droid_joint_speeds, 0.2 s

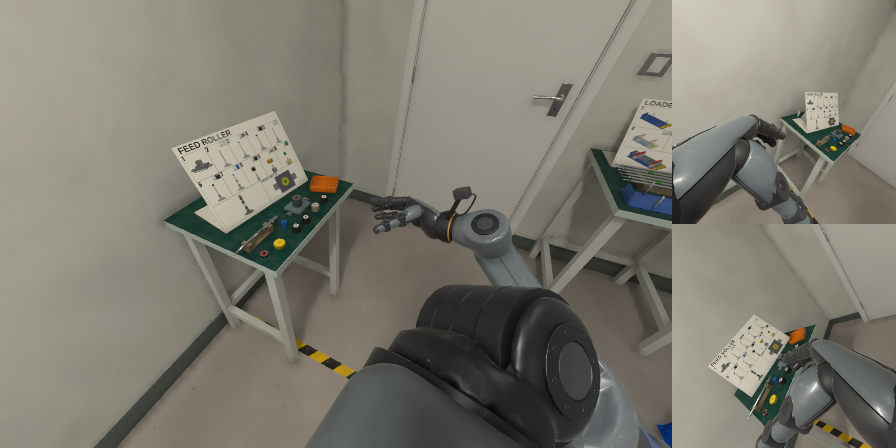R joints -49 15 53 121 -75 48 -151, 304 -502 228, 80 54 -24, 51 -84 -19, 96, tips 17 -13 122, 29 106 124, 6 107 125, -18 107 121. L joints 17 35 13 140 80 -91 55, 451 132 340, -18 -73 -66, -97 24 0, 96, tips 17 13 122, 29 -106 123, 6 -107 125, -18 -107 121. Torso joints 625. Base. Head -53 41. Camera 101 -68 608, 45 -61 -65, -80 -60 0

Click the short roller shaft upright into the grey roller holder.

[0.01, 0.00, 0.01, -0.02, 0.01, 0.01, -0.02, 0.00, 0.000, 0.000, 0.000, 0.000, 0.000, 0.000, 0.000, 0.000, 0.000, 0.000, 0.000, 0.000, 0.00, 0.00, 0.00, 0.00, 0.00, 0.00, 0.00, 0.00, 0.000, 0.000, 0.000, 0.000, 0.000, 0.000, 0.000, 0.000, 0.000, 0.000, 0.000, 0.000, 0.000, 0.000, 0.000, -0.53, 0.00, 0.00]
